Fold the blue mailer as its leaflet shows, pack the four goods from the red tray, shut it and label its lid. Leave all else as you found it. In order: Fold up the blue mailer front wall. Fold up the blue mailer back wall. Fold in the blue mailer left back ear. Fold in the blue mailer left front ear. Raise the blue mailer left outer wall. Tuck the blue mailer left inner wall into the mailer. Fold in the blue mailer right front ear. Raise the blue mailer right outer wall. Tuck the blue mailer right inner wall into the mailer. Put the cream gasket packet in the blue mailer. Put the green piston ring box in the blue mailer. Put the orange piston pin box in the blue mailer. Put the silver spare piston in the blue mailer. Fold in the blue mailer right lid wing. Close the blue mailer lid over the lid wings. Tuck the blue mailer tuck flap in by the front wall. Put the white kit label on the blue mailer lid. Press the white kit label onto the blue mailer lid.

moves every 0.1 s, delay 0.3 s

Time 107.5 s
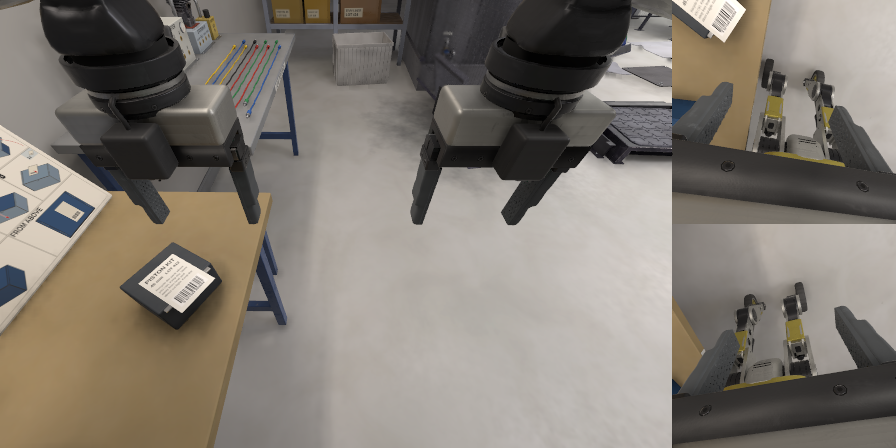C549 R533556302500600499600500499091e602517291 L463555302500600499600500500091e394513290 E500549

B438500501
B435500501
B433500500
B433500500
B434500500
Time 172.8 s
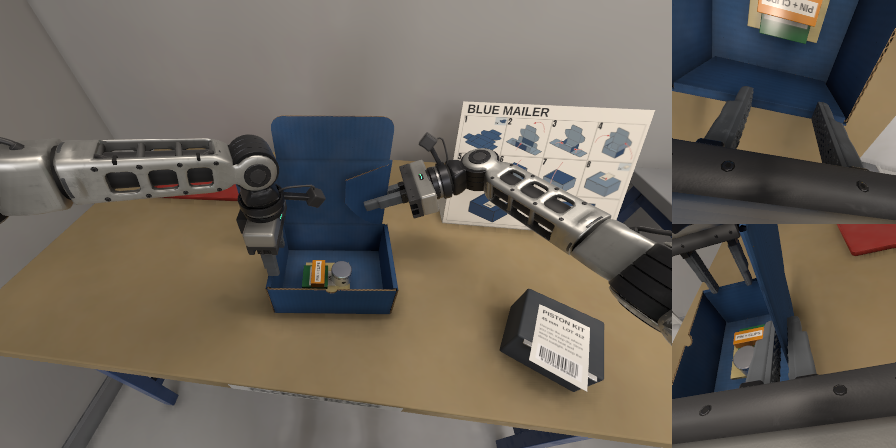C546 R513593356407537500500500600008e590565290 L469608332500600500499500400057e407538299 E500546

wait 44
L490497502500500497496
L481483505500500493488
L474476511500500488500e469490480
L470480514500500485491
L468484516500500483500
L467485515500500482492
L467484515500500483500
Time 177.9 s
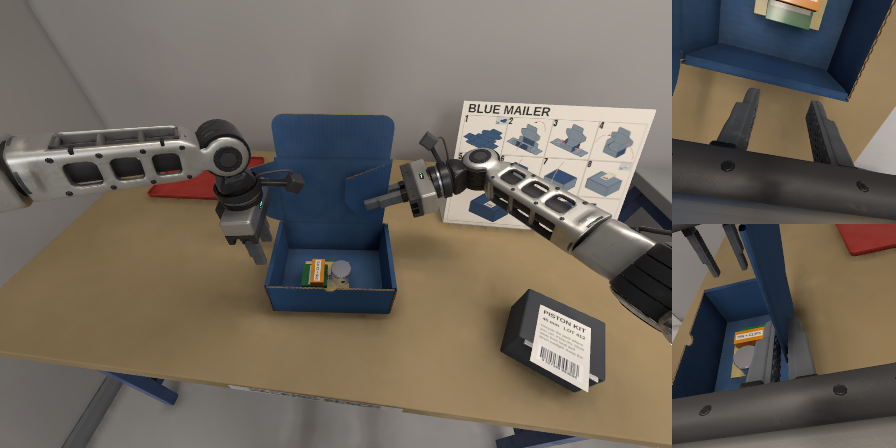C546 R513593356407537500501500600008e590565289 L462602334509600500499500400045e398536293 E500546

L468485515499500483492
L468485516499500483500
L469485515500500484500
L481490509501500490500
hold
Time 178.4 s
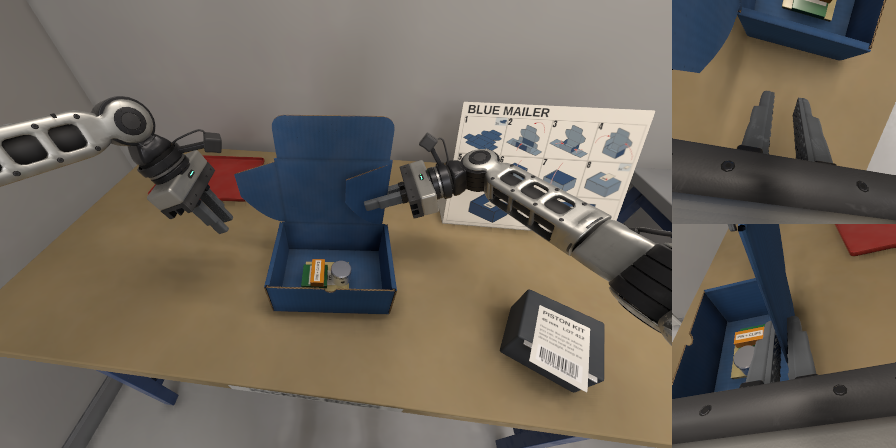C546 R513593356407537500501500600008e590565289 L444593342541591499499500400020e385537281 E500546

hold
L500501501
hold
L500501504
L501501520
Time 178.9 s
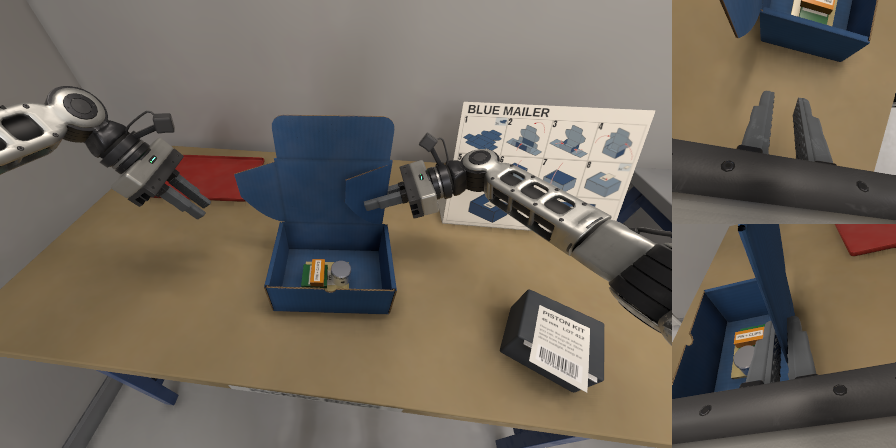C546 R513593356407537501501500600008e590565289 L436589346555584500499500400020e383539278 E500546

L502501537e526498531
L503501545
L505500544500501501500
L518501532
L533501519
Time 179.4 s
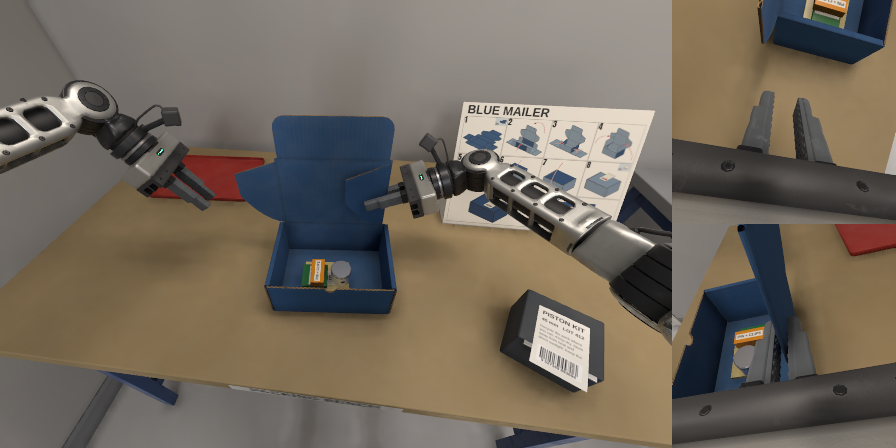C546 R513593356407537501501500600008e590565289 L436589355555584499499500400020e389538285 E500546

L541501507
L542501498500499500503
L527501488e492498496
L509502480500500500506e480499488
L499503478e477501485
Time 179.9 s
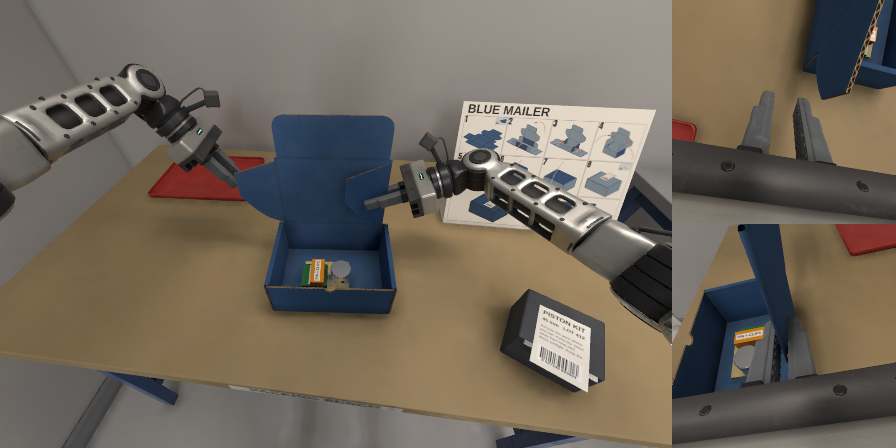C546 R513593356407537500501500600008e590565289 L449589369554584499498500400020e407539299 E500546

L499504480500500500508
L505503483
L511503485499501499509
L517503488499501494500
L521503491500500488508
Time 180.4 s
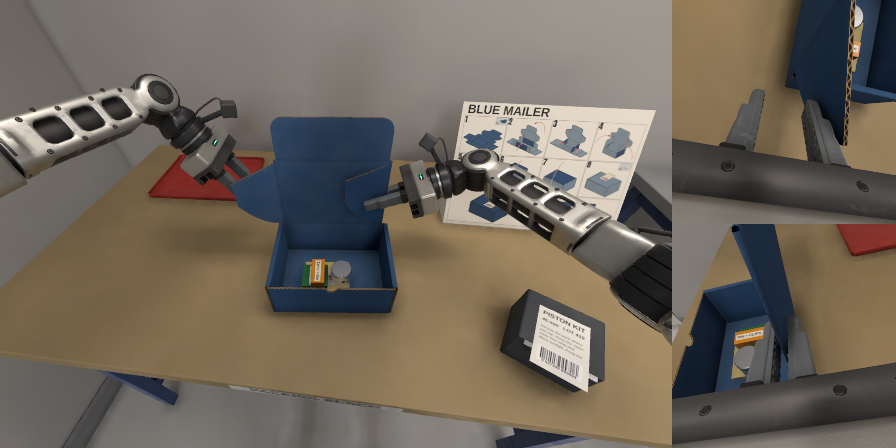C546 R513593356407537500500500600008e590565289 L456589360554584500499500400036e399539294 E500546

L524502493500500484500
L524502495499500482500
L525501498499500482500
L524501500500500483487
L522501503500500483500e508517500
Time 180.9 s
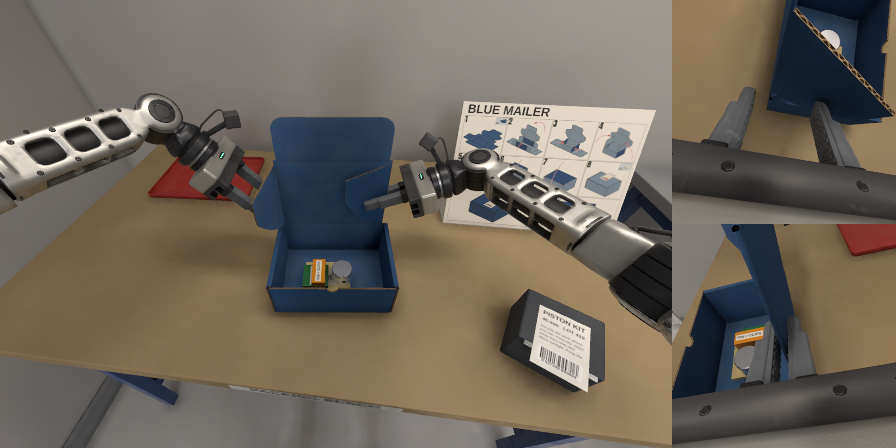C546 R513593356407537500500500600008e590565289 L465590354566575499498500400053e396544290 E500546

L520501505500500482487
L517499507500499484500
L515497506500500486491
L510496507500500488500
L508497505500500490494
